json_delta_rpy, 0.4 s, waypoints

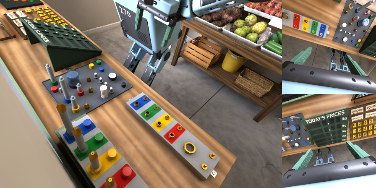R 438 -193 374, 0 0 -100, 0 -100 0, 110. L 333 344 313, 3 -7 -100, 10 -99 7, 110. Base. Camera 739 676 575, -53 -43 -73, -72 68 12

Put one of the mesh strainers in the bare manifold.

{"right": {"position": {"x": -0.2, "y": 0.4, "z": 0.3}}, "left": {"position": {"x": -0.6, "y": 30.8, "z": -9.8}, "rotation": {"roll": -7.8, "pitch": -1.0, "yaw": 8.0}}, "base": {"forward": -0.2, "left": 0.1, "turn_left": 0.0}}
